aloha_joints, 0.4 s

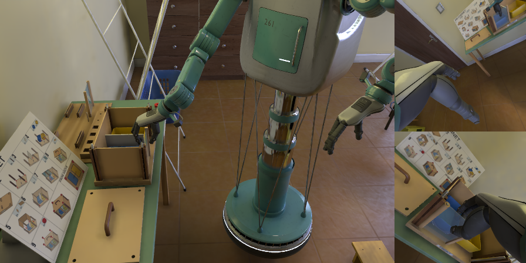R joints 43 4 -51 49 -14 -73 87, 579 -192 880, 8 -14 -99, 74 -66 16, 25, tips 15 27 124, 24 67 126, 6 66 125. L joints 27 107 -66 136 27 -23 61, 293 379 1041, 0 1 -100, -97 26 0, 96, tips 15 12 123, 21 -106 124, 4 -106 125. Torso joints 458. Base. Camera 1093 662 1597, -55 -61 -57, -74 67 -1
[0.465, 1.860, -1.156, 2.376, 0.470, -0.402, 1.064, 1.00, 0.015, 0.012, 0.123, 0.021, -0.106, 0.124, 0.004, -0.106, 0.125, 0.748, 0.069, -0.882, 0.851, -0.248, -1.276, 1.519, 0.26, 0.015, 0.027, 0.124, 0.024, 0.067, 0.126, 0.006, 0.066, 0.125, 0.458, 0.000, 0.000, 0.000]

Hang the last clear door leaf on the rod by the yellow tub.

[0.466, 1.861, -1.156, 2.377, 0.470, -0.402, 1.065, 1.00, 0.015, 0.012, 0.123, 0.021, -0.106, 0.124, 0.004, -0.106, 0.125, 0.744, 0.086, -0.875, 0.910, -0.240, -1.315, 1.498, 0.27, 0.015, 0.027, 0.124, 0.024, 0.067, 0.126, 0.006, 0.068, 0.125, 0.458, 0.000, 0.000, 0.000]
